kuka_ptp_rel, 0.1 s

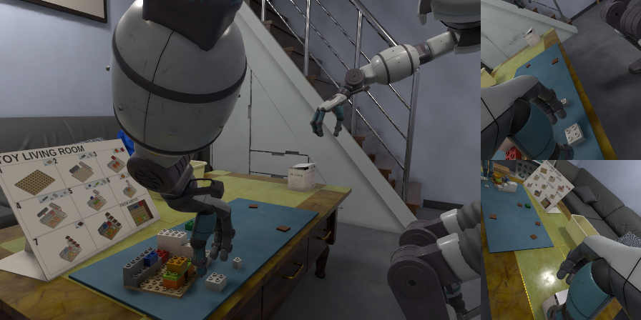R joints 80 97 -68 119 105 -34 -36, 543 -458 276, 0 0 -100, 70 71 0, 50, tips 22 23 153, 30 93 155, 6 93 154. L joints 99 81 -107 106 125 -34 -90, 481 408 71, 1 -2 -100, -17 98 -2, 47, tips 21 -24 153, 33 -92 154, 9 -92 154. Torso joints 289. Camera 105 865 369, 55 -82 -16, -83 -56 1

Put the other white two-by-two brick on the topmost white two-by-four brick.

R: GRIP(49.6)
L: PTP_REL {A1 -0.10, A2 -0.03, A3 0.01, A4 -0.09, A5 0.11, A6 0.04, A7 -0.17}
L: GRIP(47.3)
